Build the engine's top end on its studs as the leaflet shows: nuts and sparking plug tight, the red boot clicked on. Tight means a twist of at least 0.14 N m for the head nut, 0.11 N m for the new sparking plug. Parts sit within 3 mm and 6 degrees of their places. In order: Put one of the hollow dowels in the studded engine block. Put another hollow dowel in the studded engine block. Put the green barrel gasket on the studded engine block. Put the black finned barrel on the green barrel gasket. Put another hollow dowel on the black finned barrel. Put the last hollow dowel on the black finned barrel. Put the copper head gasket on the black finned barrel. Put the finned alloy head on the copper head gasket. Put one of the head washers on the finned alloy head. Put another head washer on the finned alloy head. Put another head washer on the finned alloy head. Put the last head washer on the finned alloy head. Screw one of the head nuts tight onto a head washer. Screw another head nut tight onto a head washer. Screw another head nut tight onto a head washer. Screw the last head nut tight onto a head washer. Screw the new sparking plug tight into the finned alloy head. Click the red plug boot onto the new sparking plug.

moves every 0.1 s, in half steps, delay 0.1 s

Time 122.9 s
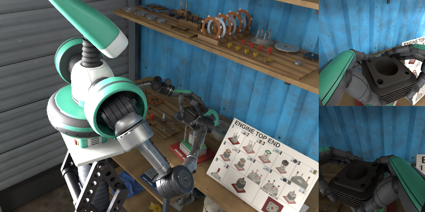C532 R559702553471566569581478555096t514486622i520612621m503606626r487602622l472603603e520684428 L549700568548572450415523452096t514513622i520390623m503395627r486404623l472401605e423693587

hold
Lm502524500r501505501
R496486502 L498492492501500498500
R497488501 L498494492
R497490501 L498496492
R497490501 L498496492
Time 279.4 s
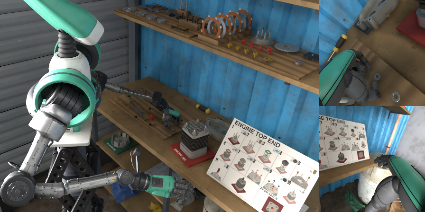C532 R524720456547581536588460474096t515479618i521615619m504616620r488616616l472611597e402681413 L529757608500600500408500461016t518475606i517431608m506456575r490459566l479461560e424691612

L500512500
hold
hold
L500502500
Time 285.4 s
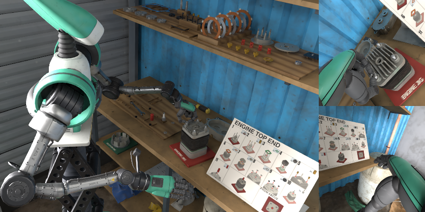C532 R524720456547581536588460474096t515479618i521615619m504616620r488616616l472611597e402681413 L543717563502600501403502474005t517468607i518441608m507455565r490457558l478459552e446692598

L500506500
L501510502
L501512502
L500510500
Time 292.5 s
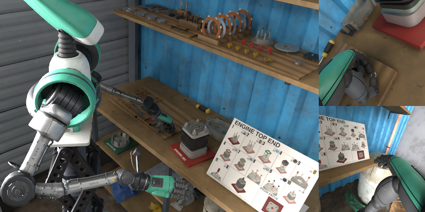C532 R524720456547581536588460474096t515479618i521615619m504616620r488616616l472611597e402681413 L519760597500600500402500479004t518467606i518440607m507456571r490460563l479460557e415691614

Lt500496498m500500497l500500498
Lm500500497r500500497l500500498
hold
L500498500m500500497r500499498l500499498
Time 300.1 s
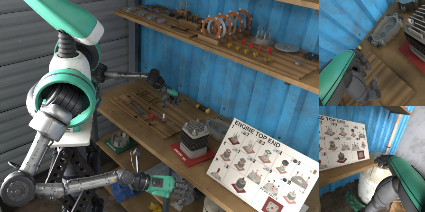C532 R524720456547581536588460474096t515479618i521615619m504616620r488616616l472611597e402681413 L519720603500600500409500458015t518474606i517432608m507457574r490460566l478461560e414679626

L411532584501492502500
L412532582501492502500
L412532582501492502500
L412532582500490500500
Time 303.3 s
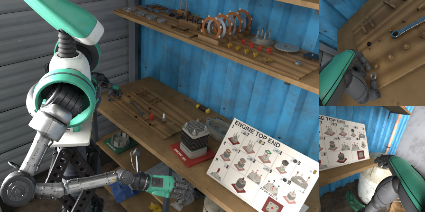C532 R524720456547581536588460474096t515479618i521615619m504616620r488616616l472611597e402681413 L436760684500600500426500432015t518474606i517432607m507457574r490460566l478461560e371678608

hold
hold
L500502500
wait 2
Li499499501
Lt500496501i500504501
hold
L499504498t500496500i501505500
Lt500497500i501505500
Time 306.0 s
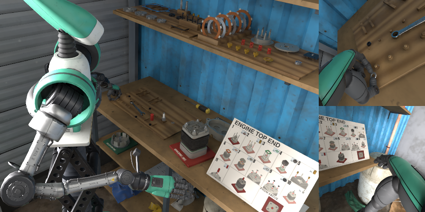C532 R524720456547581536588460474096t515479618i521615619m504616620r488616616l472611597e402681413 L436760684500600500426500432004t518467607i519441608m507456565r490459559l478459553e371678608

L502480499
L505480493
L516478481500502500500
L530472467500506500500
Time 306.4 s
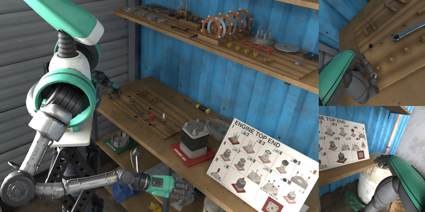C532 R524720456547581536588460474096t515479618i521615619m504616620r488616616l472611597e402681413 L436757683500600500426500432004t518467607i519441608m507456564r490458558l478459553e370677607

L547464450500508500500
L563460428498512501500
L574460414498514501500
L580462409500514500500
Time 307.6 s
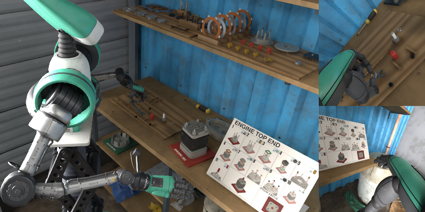C532 R524720456547581536588460474096t515479618i521615619m504616620r488616616l472611597e402681413 L481733631499600500410500456004t518467607i519441608m507456564r490458558l478459553e378687603

L581460407500516500500
L581462407500514500500
L581462407500514500500i501506497r500499499
L583460406499516498500
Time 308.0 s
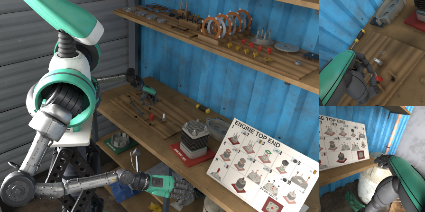C532 R524720456547581536588460474096t515479618i521615619m504616620r488616616l472611597e402681413 L496726614499600501406500465004t518467607i519441608m507456564r490458558l478459553e390691605

L583460406497516500500
L581462407498514501500
L581464407500514500500
L583466406499514498500
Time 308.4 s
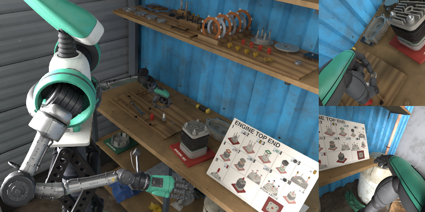C532 R524720456547581536588460474096t515479618i521615619m504616620r488616616l472611597e402681413 L516717591499600501403499476004t518467607i519441608m507456564r490458557l478459552e418697604

L583472406499516498500
L583482403499516498500
L583492403499516498500
L583500403499516498500
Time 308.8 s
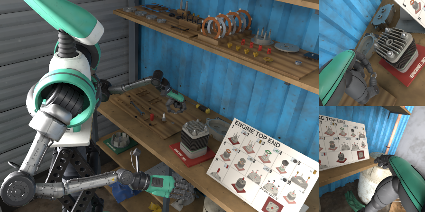C532 R524720456547581536588460474096t515479618i521615619m504616620r488616616l472611597e402681413 L531712574499600500401499486004t518467607i519441608m507456564r490458557l478459552e434697598

L577504414499514498500
L564508427499512498500e560480462
L547510444499508498500t501496499i500506497e544480481
L528510465499506498500e529484497
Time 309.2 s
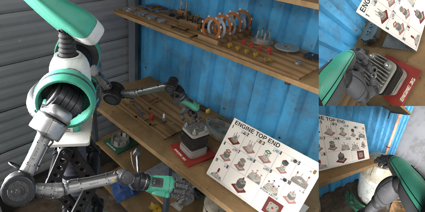C532 R525720456547581536588460474096t515479618i521615619m504616620r488616616l472611597e402681413 L547712555499600500400499497004t518467607i519441608m507456564r490458557l478459552e451693587

L515508484e513490502
Le503496503
Lt501497498i501503498m500500501r500500501
Lt500497498m500500502l501500501
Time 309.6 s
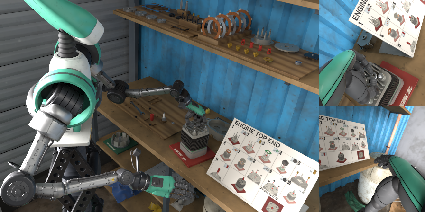C532 R524720456547581536588460474096t515479618i521615619m504616620r488616616l472611597e402680413 L551713550499600500400499499005t518468608i518442608m507456564r490458557l478459552e455691587

L500500500r500501502
L500504497m500500502l501500502
L500510494498500504500r500501502e507496505
L500516494496500508500e509492508
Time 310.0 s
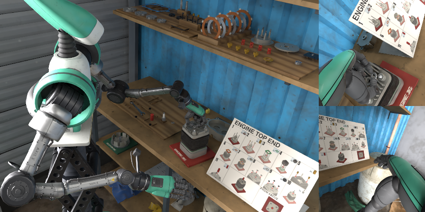C532 R524720456547581536588460474096t515479618i521615619m504616620r488616616l472611597e402681413 L551714550499600500400499499005t518468608i519442608m507456566r490458559l479459554e455691587

L502516496495500507500e509492508
L502512496e505494506
L500506497498500501500
hold
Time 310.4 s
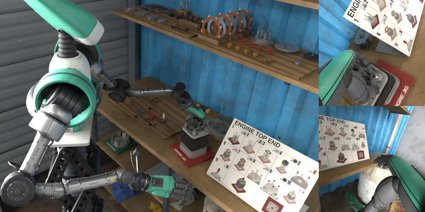C532 R524720456547581536588460474096t515479618i521615619m504616620r488616616l472611597e402681413 L551717549495600498400495499005t518468608i519442608m507456567r490459560l479459555e456689588

hold
hold
L498500501
L500500503
L500502503
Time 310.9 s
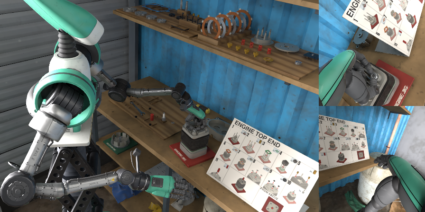C532 R524720456547581536588460474096t515479618i521615619m504616620r488616616l472611597e402681413 L551717548495600497400495500005t518468608i519442608m507456567r490459560l479459555e456689589

L501506502
L501510502
L501512502
L500510500
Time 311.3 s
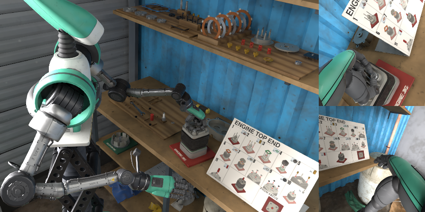C532 R524720456547581536588460474096t515479618i521615619m504616620r488616616l472611597e402681413 L552718549495600497400495500005t518468608i519442608m507456567r490459560l479459555e456689589

hold
Li500502499m500501501l500501500
hold
hold
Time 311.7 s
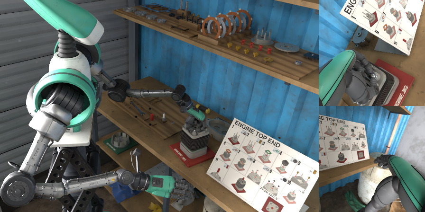C532 R524720456547581536588460474096t515479618i521615619m504616620r488616616l472611597e402681413 L552720549495600497400495500004t518468608i519442608m507456568r490459560l479459555e456690588

Lt500498499i500501500
Lt500499500i500501500
Lt500501500i500499500l500499500
Lt500502500i500498500
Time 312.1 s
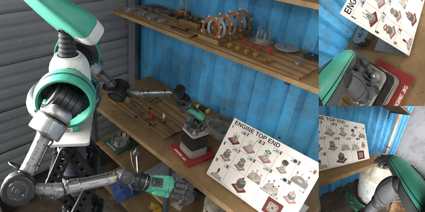C532 R524720456547581536588460474096t515479618i521615619m504616620r488616616l472611597e402681413 L552720549495600497400495500004t518468608i518441608m507457568r490459560l479460555e456690588

Lt500503500i500497500
Lt499504500i499494500m500500502r500500502l500500502
Lt499502499m500500504r500501503
Lm500500505r500501504
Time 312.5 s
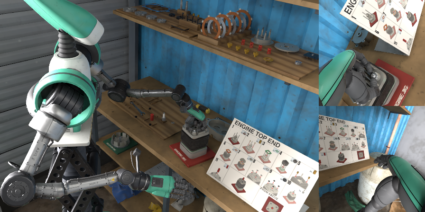C532 R524720456547581536588460474096t515479618i521615619m504616620r488616616l472611597e402681413 L552720549495600497400495499010t518472607i518436608m507457569r490459562l478459556e456690588

Lr500500502l500500502
Lr500500502
hold
Ll501501502
Lm499500501
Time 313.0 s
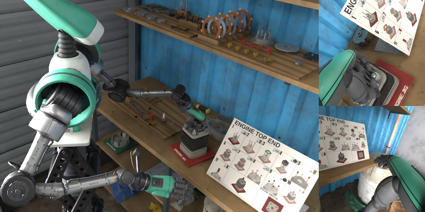C532 R524720456547581536588460474096t515479618i521615619m504616620r488616616l472611597e402681413 L552720549495600497400495499011t517472606i517434608m507457574r490460565l479460559e456690588

Ll500501501
hold
L500494500
L500480500
L500474506t500503500i500497500l501500500
L496480514501504502500
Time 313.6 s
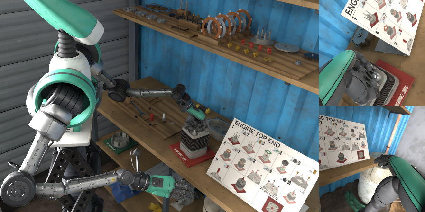C532 R524720456547581536588460474096t515479618i521615619m504616620r488616616l472611597e402681413 L552718549495600497400495499011t517472606i517434608m506457574r490460565l478461560e456689588

L492488531500510500500
L486488554500518500500
L479486578500524500500
L475484600500530497500
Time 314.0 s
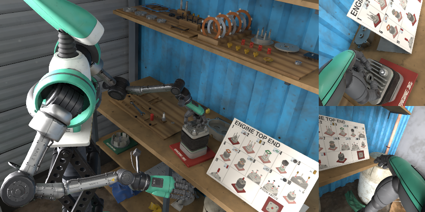C532 R525720456547581536588460474096t515479618i521615619m504616620r488616616l472611597e402681413 L550715555495600498400495506016t517475606i517431608m506457574r490460566l479461560e454689594

L471488614500536497500
L469496615500538500500
L471512611500536500500
L474532606499532498500
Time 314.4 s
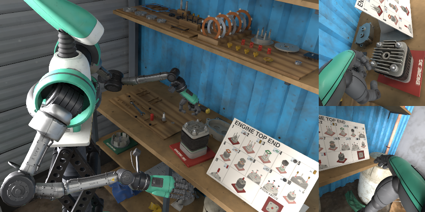C532 R524720456547581536588460474096t515479618i521615619m504616620r488616616l472611597e402681413 L544712577496600500405497531016t517475606i517431608m506457574r490460566l479461560e446686609

L474554599499530498500
L475572592500530500500
L477584588500528500500
L477588585499526498500
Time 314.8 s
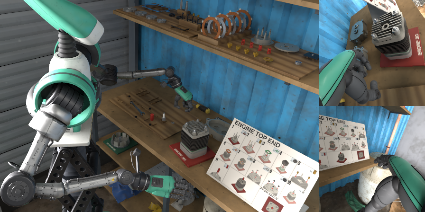C532 R524720456547581536588460474096t515479618i521615619m504616620r488616616l472611597e402681413 L539725601498600500416498554016t517475606i517431608m506457574r490460566l479461560e437682618

L477588585500526497500
L478586579502526499500
L482580568502522499500
L486568551502518499500
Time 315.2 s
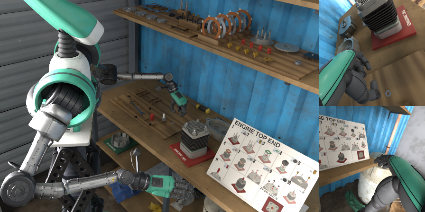C532 R524720456547581536588460474096t515479618i521615619m504616620r488616616l472611597e402681413 L535741616499600500425499567016t517475606i517431608m506457574r490460565l479461560e439682618

L490552535502512499500
L496534520502506499500
L498518507500502500500
hold
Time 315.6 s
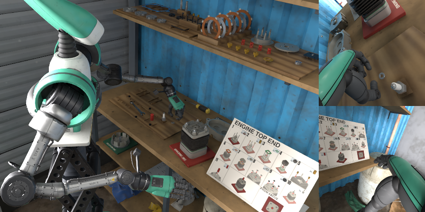C532 R524720456547581536588460474096t515479618i521615619m504616620r488616616l472611597e402681413 L533754624500600500432500573016t517475606i517431608m506457574r490460565l479461560e445681615

L498500501
hold
hold
L497506497
L495512491
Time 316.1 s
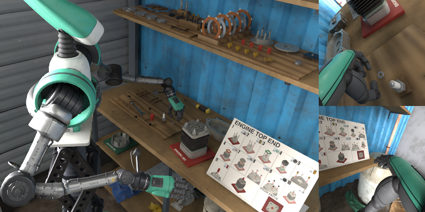C532 R524720456547581536588460474096t515479618i521615619m504616620r488616616l472611597e402681413 L532754624500600500432500573016t517475606i517431608m506457574r490460565l479461560e445681615

L494520487
L492526488
L494526492
L497518497
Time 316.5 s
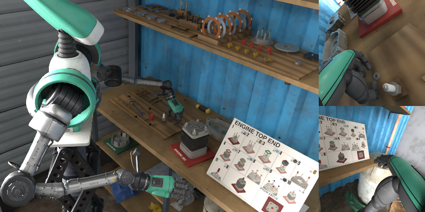C532 R524720456547581536588460474096t515479618i521615619m504616620r488616616l472611597e402681413 L531758622499600500432499573016t517475606i517431608m506457574r490460565l479461560e445683614

L500508500
hold
hold
Li499499500
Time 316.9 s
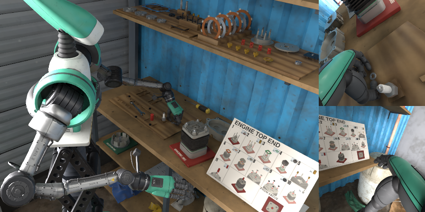C532 R524720456547581536588460474096t515479618i521615619m504616620r488616616l472611597e402681413 L531760622500600500432500573015t517475606i517432607m506457574r490460565l479461560e445683613

L500504500
hold
hold
Li499499501
hold
Lt500495500i500504501
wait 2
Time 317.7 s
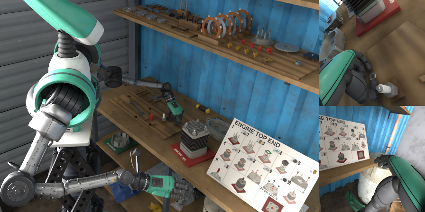C532 R524720456547581536588460474096t515479618i521615619m504616620r488616616l472611597e402681413 L531760622500600500432500573013t517472607i517433607m506457574r490460565l479461560e446683612

Lt500498500i500505501
L497504503
Lt500498500i500505500
Lt500498500i500505500
